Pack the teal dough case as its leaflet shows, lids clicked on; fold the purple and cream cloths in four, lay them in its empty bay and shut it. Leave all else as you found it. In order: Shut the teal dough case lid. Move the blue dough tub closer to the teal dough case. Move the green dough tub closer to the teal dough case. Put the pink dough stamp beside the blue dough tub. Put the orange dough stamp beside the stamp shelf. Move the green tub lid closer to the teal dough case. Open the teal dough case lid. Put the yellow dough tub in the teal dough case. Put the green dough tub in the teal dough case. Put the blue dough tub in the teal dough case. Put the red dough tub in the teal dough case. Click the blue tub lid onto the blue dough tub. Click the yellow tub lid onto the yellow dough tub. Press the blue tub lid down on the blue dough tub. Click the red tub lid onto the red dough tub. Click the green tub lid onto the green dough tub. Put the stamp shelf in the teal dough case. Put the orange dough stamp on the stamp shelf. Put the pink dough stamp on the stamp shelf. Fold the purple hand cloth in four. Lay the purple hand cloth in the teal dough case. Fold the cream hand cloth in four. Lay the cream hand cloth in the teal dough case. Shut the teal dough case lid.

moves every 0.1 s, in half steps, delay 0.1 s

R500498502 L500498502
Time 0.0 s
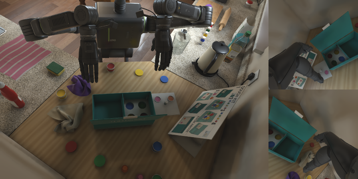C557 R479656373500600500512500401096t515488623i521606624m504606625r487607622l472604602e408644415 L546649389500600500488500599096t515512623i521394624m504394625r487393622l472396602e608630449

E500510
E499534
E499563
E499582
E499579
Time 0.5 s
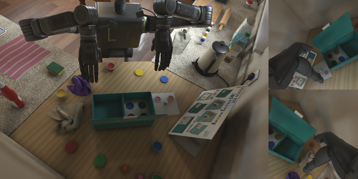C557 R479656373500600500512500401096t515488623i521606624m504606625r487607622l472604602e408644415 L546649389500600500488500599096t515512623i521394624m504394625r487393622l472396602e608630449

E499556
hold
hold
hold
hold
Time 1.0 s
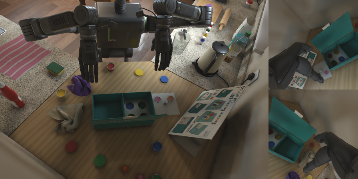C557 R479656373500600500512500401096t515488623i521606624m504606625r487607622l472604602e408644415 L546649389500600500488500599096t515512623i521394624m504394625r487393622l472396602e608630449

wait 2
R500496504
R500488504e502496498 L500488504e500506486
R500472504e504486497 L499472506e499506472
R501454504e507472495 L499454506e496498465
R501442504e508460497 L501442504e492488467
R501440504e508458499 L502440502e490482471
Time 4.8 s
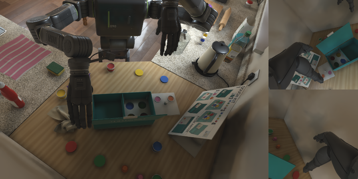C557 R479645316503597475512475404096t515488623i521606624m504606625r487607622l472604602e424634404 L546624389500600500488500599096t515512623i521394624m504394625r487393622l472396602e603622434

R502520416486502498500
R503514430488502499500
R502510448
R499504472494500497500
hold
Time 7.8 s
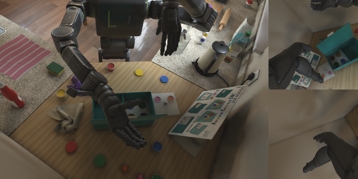C557 R516608293562433460515561422096t515488623i521606624m504606625r487607622l472604602e446641399 L546624389500600500488500599096t515512623i521394624m504394625r487393622l472396602e603622434

R446486479560502360500e524490503
R455498486559500362500e526484501
R465514492559502364500e528480505
R476534497559502368500e528482505
R485550504556506372500e528482505
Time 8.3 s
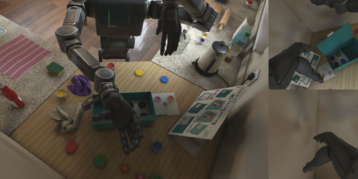C557 R501608286479440423577538449096t515488623i521606624m504606625r487607622l472604602e450639399 L546624389500600500488500599096t515512623i521394624m504394625r487393622l472396602e603621434

R497562512556510376500e528486505
R509568521555512384500e526484505
R520572531556514390500e523482507
R529574540555518396500e523484507
R536570549554520404500e524484505
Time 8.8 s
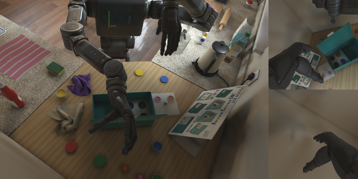C557 R500626288449519416581477446096t515488623i521606624m504606625r487607622l472604602e455635401 L546624389500600500488500599096t515512623i521394624m504394625r487393622l472396602e603622434

R542566553553524414500e525488509
R543560558550524423500e521490507
R543552560547524431500e520490504
R541544559544524441500e517490506
R539536557541522449500e520490504
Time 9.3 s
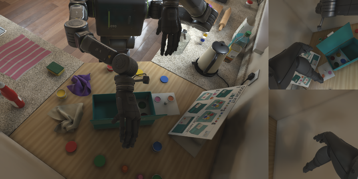C557 R511644301472579446544461420096t515488623i521606624m504606625r487607622l472604602e459632402 L546624389500600500488500599096t515512623i521394624m504394625r487393622l472396602e603622434

R536530555538520456500e518492504
R530524550532518466500e514494504
R525518543527516473500e514496504
R520512537523512479500e512496503
R513508528518510484500e510498503
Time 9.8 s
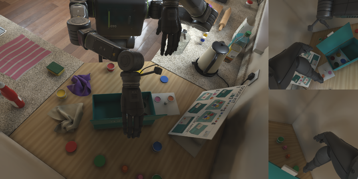C557 R521652314495597474519475405096t515488623i521606624m504606625r487607622l472604602e462630403 L546624389500600500488500599096t515512623i521394624m504394625r487393622l472396602e603621434

R508504519511506489500e506500503
R503500510
hold
hold
hold
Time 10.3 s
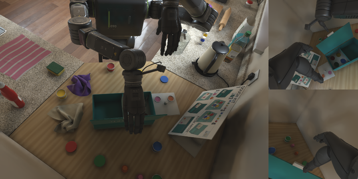C557 R523654318502599483512483402096t515488623i521606624m504606625r487607622l472604602e463629403 L546624389500600500488500599096t515512623i521394624m504394625r487393622l472396602e603622434

hold
hold
R495496505
R493496505
R493496505
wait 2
R498500504t500501500i500499500m500499500r500499500l500499500 L503500504
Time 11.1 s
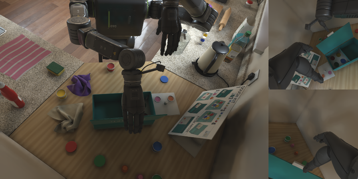C557 R523654318502598483512483402096t515488623i521606624m504606625r487607622l472604602e462629403 L546624389500600500488500599096t515512623i521394624m504394625r487393622l472396602e603622434

R498502504502500500500t500507502i500497501m500498500r500496500l500497502 L511502505498500500500e516498514
R497506506504500500500t500501500i500499500r500498500l500499501 L521506509496500500500e529496526
R497510508506500501500t500508502i500495501r500495500l500496502 L527508511e536492535
R497512508506500501500t500520503i500488503m500495501r500496500 L529510512496500500500e538494539
R497512506506500501500t500505500i500494500m500495500r500496500 L531510512496500500500e537494541
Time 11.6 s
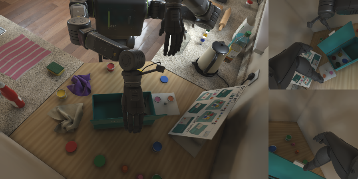C557 R523655319502599485512485402093t515495625i521601625m504604625r488602622l472599605e462630403 L551625390500600499488501599096t515512623i521394624m504394625r487393622l472396602e608621438

R497512506506500501500r500496500l499500500 L531510512496500500500e537496543
R497510506t500495498i500501498m500496499r500495500l500499501 L531510512496500500500e535496543
R495512507506500501500t500500499i500498500m500495500r500495500 L529512512496500500500e533494544
R495512507506500501500t500504500i500495500m500495500r500495500l500497501 L529510512494500499500e531498542
R495512507506500501500t500504500i500495500m500495500r500496500 L529510512e530506536
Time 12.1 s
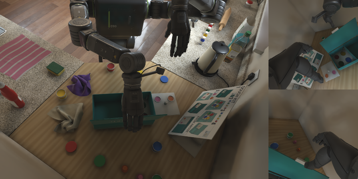C557 R523659320501600490512490401080t515500624i521594625m504596625r488595622l473595607e463631403 L558628392500600495488505599096t515512623i521394624m504394625r487393622l472396602e617620448

R497512506506500501500t500505500i500495500m500495500r500495500l500496501 L529510510496500500500
R497510506t500504500i500496500m500495500r500496500l500497501 L529510510496500500500
R497510506506500501500t500505500i500495500m500495500r500495500l500496501 L529510510496500500500
R495510505506500501500t500504500i500496500m500495500r500496500l500497501 L531512512496500500500
R495510505506500501500t500505500i500495500m500495500r500495500l500495500 L531512512496500500500
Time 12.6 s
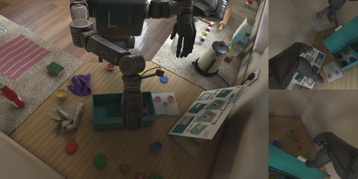C557 R523662321500600495512495401066t515507624i521586625m504588625r488587622l472589609e464632403 L566631394501600492488508599096t515512623i521394624m504394625r487393622l472396602e623623455

R497510506504500500500t500505500i500496500m500495500r500495500l500496500 L531512512496500498500
R497510506504500500500t500504500i500495500m500495500r500495500l500495500 L529510512496500498500
R497512506506500501500t500504500i500496500m500495500r500496500 L529510512496500500500
R495514507t500504500i500495500m500495500r500495500l500495500 L529510512496500500500
R495518507t500504500i500496500m500495500r500495500l500496500 L529510512496500500500
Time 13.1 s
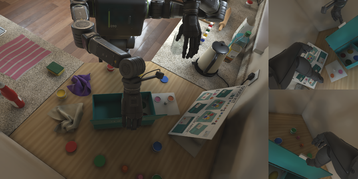C557 R523665322500600499513499401052t515513624i521579625m504581625r488580622l472582609e466633403 L574635396501599489488512599096t515512623i521394624m504394625r487393622l472396602e628628461

R495522509t500504500i500495500m500495500r500495500l500495500 L529510510494500499500
R495524509t500504500i500496500m500495500r500496500l500496500 L529510510
R497522510t500504500i500495500m500495500r500495500l500495500 L531510510496500500500
R495522507t500504500i500496500m500495500r500496500l500496500 L531510512496500500500
R497522508t500504500i500495500m500495500r500495500l500496500 L529510512
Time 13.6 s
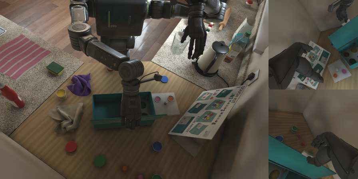C557 R522670323500600500512500401038t515519624i521572625m504573625r488572622l472574609e462636401 L582638398501599485488515598096t515512623i521394624m504394625r487393622l472396602e633633468

R497518508t500504500i500497500r500497500 L523508511496500500500
R497512506t500504500 L517506508
R496506503t500510498i500495499m500497499 L507502505
Rt500501500i501500500m499500500
Rt499500500i500501500
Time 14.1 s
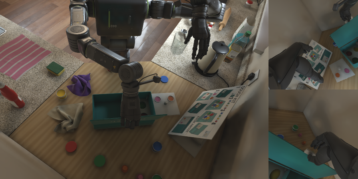C557 R522674324500600500512500401025t515527624i521566625m504567625r488569622l472571609e460638401 L587640399502599483488517598096t515512623i521394624m504394625r487393622l472396602e636637474

Rm500501501
hold
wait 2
L495496505
hold
L494496503
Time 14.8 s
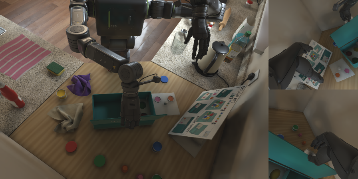C557 R522674324500600500512500401028t515525624i521568625m504568626r488569622l472571609e460638401 L587639400502599483488517598096t515512623i521394624m504394625r487393622l472396602e636637474

Rt501500500 L496496501
hold
hold
R497496512
R495492522496500498500
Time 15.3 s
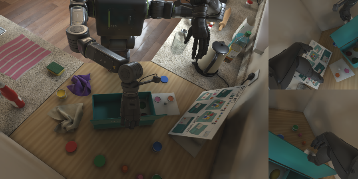C557 R522674324500600500512500401028t515525624i521568625m504568626r488569622l472571609e460638401 L586639400502599483488517598096t515512623i521394624m504394625r487393622l472396602e636637473

R494490535492502497500e458486497
R490488545490502497500
R490490551488500499500
R489492553488500499500t500499500i500501500m500501499r500501500l500501500
R491496553488500499500
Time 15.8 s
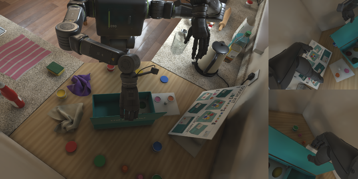C557 R521673333501600492512492401028t515525624i521568625m504568626r488569622l472571609e450636400 L586639400502599483488517598096t515512623i521394624m504394625r487393622l472396602e636637473

R491498553488500499500m500501500
R492500551488500499500
R492504551488500499500e469492504
R492506551488500497500e471492505
R490508551488500499500
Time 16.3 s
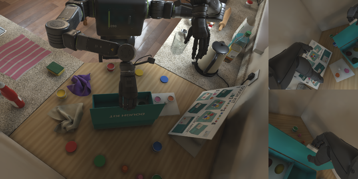C557 R520673344503598482512482402030t515524624i521569625m504570625r488570622l472572609e440634401 L586639400502599483488517598096t515512623i521394624m504394625r487393622l472396602e636637473

R492510551488500499500
R492512549488500499500i500501500
R492516549488500499500
R492518547488498499500
R492520547488498499500
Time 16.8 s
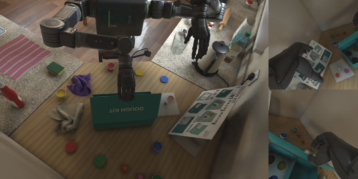C557 R518676355504596472511472405031t515524624i521570625m504570625r488570622l472572609e434634402 L586639400502599483488517598096t515512623i521394624m504394625r487393622l472396602e636637473

R492522545488496499500t499500500m500501500r500501500l500501500e490504501
R492526545488492499500
R493526541488488499500
R494522535490488499500
R495516526494492499500
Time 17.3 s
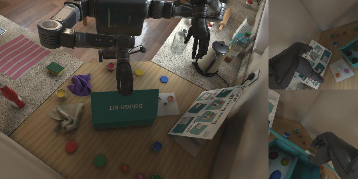C557 R518682365507593463516462409033t515523624i521570625m504570625r488571622l472573609e431637402 L586639400502599483488517598096t515512623i521394624m504394625r487393622l472396602e636637473

R496508516496496500500
Rt500501500
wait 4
R498498500
Rt501502500
R498498500
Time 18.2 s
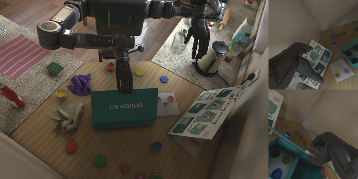C557 R517684367508592461519460410033t515522625i521570625m504570625r488571622l472573609e430638402 L586639400502599483488517598096t515512623i521394624m504394625r487393622l472396602e636637473

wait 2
R497504508498496498500
R496512516494492497500
R495524528490488497500
R494532534488486499500t500501499i500501500r500501500l500501500e488518501
R494538535486484496500e486524500 Le500496504
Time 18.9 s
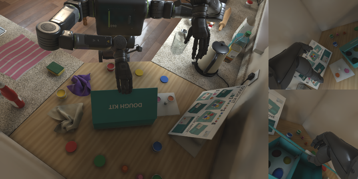C557 R517686369511590458522457412032t515523625i521570625m504571625r488571622l472573609e428640402 L586639400502599483488517598096t515512623i521394624m504394625r487393622l472396602e636637473

R494540534486484496500
R494542534487484494500
R494544532489484495500t499500500m500501500
R495544528489484495500
R495544524489484495500e486538502
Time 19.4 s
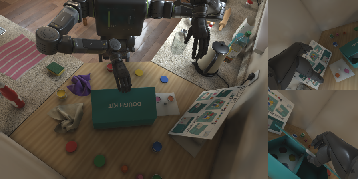C557 R517696377520585451531447421033t516523624i521571625m504571626r488572622l472574609e424648402 L586639400502599483488517598096t515512623i521394624m504394625r487393622l472396602e636636474

R495548522489484495500e485538504
R496548520489484495500t499500500i500501500l500501500e487538504
R496542516489484495500
R497538512491486495500
R495530509493490495500
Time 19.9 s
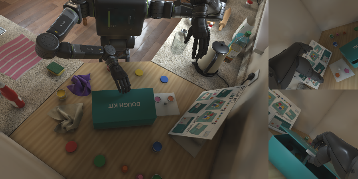C557 R517706381530579446538439431035t515521624i521572625m504571626r488572622l472574609e421657402 L586639400502599483488517598096t515512623i521394624m504394625r487393622l472396602e636636474

R495526505495492495500
R496524503495492495500
R498526504495492495500m500501500r500501500e494516503
R498524504495492495500t499501500e494514503
R498524504495492495500
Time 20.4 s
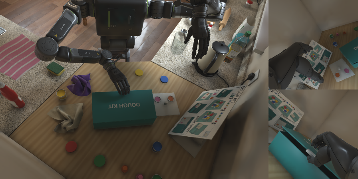C557 R517713382537575445541434437036t515521624i521572625m504572626r488572622l472574609e418664404 L586639400502599483488517598096t515512623i521394624m504394625r487393622l472396602e636637474

R496524501495492495500
R496524501494492497500t499502500
R496520501494492497500t500501500
R498516502t501500500
Rt501499500
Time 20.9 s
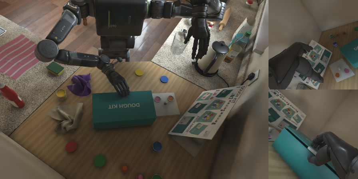C557 R517719383542571444543430443035t514522624i521572625m504572626r488573622l472574609e417668405 L586639400502599483488517598096t515512623i521394624m504394625r487393622l472396602e636636474

hold
R498502502
Ri500499500m500498499
hold
Rt500498500i500501500m500499499r500502500l501502500
R495498505
R493498507t500496500i500504500m500502500r500504500l500505500
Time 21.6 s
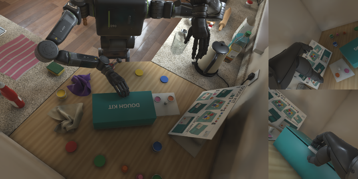C557 R517720383543570444543429444038t515521624i521573625m504574625r488573622l472575609e416669406 L586639400502599483488517598096t515512623i521394624m504394625r487393622l472396602e636636474

R491498511m500503500
R490496513t500495500i500505500m500506500r500505500l500505500
R488496517t500496500e494500503
R483494524t500495500i500504500m500504500r500504500l500504500e492496503
R476492531t500496500i500503500m500503500r500504500l500503500e476504511
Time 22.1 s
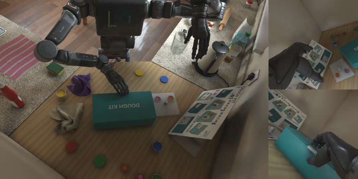C557 R515720385543571444543429444049t515516624i521579625m504579625r488579622l472581609e415669406 L586639400502599483488517598096t515512623i521394624m504394625r487393622l472396602e636636474

R467488536t500495500i500504500m500504500r500504500l500504500e464506518
R459482535502500500500t500496500i500504500m500504500r500504500
R448472526507500505500t500496500i500504500m500504500r500504500l500504500e440480529
R438454515517500512500t500496500i500504500m500504500r500504500l501502500e420454541
R429438507522500517500t500496500i500504500m500504500r500504500l501501500
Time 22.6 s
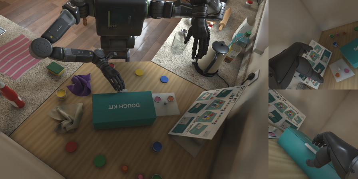C557 R508717392543572445544430443061t515509624i521585625m504585625r488585622l472587609e407669410 L586639400502599483488517598096t515512623i521394624m504394625r487393622l472396602e636636474

R429436503524500517500t500495500i500505500m500505500r500505500l500504499
R452454500517500512500
R478480499
hold
hold
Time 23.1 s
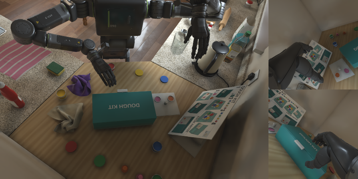C557 R495707394534583456550444434072t514503624i521591625m504591625r488591622l472592608e391654420 L586639400502599483488517598096t515512623i521394624m504394625r487393622l472396602e636637474

hold
hold
hold
R500500502
hold
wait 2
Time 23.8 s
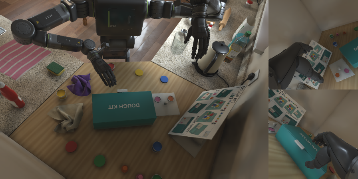C557 R495707393534583456550444434073t514503624i521591625m504591625r488591622l472592608e392655420 L586639400502599483488517598096t515512623i521394624m504394625r487393622l472396602e636637474

hold
Li501500500r500508501l500501501
Li502500500m501500500r500538496l502520507
Lm502500500r502563471l505552498
Li502500500r502553451l507562471
Lr502525452l505540452
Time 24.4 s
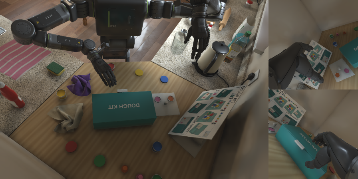C557 R495707393534583456550444434073t515503624i521591625m504591625r488591622l472592608e392655420 L586639400502599483488517598096t515512623i523395624m505394625r488448605l475436607e636637474

Lr501504474l502513464
Ll500500483
Lr500500498l500499496
Lr500500498l500499497 B500500498
B500500490
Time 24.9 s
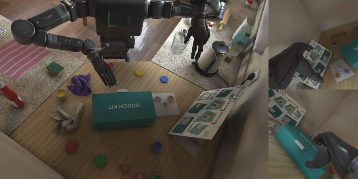C557 R495707393534583456550444434073t515503624i521591625m504591625r488591622l472592608e392655420 L586639400502599483488517598096t515512623i524395624m506394625r490460567l478462561e636637474

B500500479
B500500467
B500500457
B500500447
B500500439
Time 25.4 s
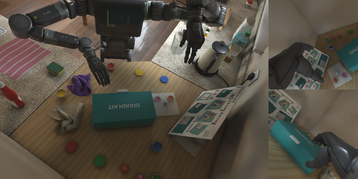C557 R485707395529583453543444429073t515503624i521591625m504591625r488591622l472592608e386655429 L576639392500599483498517599096t515512623i524395624m506394625r490460566l478461560e634637463

B500500432
B500500426
B500500421
L498498502 B500500417
B500500415
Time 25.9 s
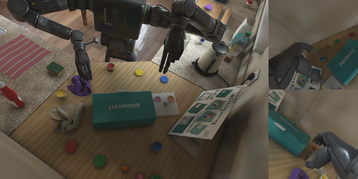C557 R461707402516583447524444420073t515503624i521591625m504591625r488591622l472592608e375655460 L549639376495599484524517596096t515512623i524395624m506394625r490460566l478461560e623637431

B500500417
B500500418
B500500422
B500500426
B500500432
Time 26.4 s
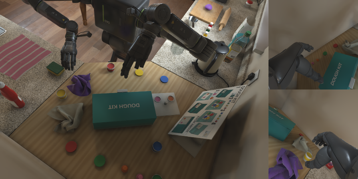C557 R438707418500583444499444417073t515503624i521591625m504591625r488591622l472592608e372655498 L514639367491599486550517585096t515512623i524395624m506394625r490460566l478461560e601637398

B500500441
B500500450
B500500458
B500500470
B500500481
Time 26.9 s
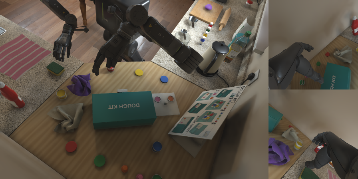C557 R425707431490583445484444418073t515503624i521591625m504591625r488591622l472592608e376655525 L491639367488599487565517574096t515512623i524395624m506394625r490460566l478461560e580637380

B500500492
hold
hold
E502499
E518496
